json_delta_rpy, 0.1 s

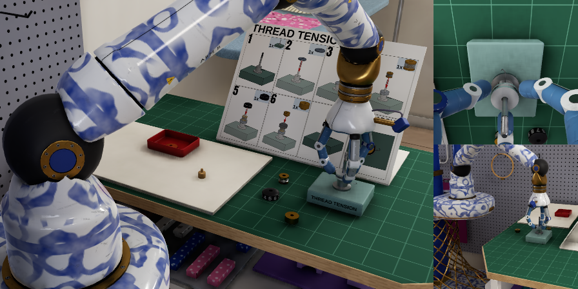R 589 -207 68, 0 0 -100, -87 50 0, 34, tips 0 -26 146, 22 12 146, -22 12 147. Base. Camera -349 -438 551, 80 43 -42, 49 -87 2

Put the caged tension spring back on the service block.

{"arm": {"grip": 0.27, "thumb": {"thumb_x": 0.0, "thumb_y": -1.0, "thumb_z": 0.1}}}
